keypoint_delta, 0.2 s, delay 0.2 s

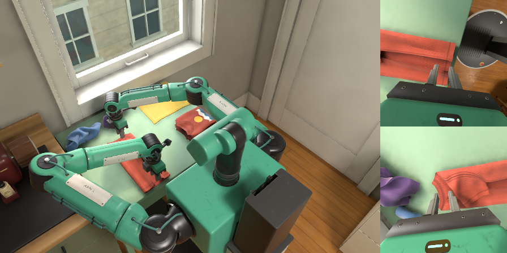R -331 1101 955, 0 100 -1, 65 -1 -76, 25. L -144 1106 721, 0 100 -1, 64 0 -76, 26. Base. Camera 1912, 0 74 67, 100 -1 0

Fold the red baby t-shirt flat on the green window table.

R500500500499500499499500499 L498500501501500499501500499
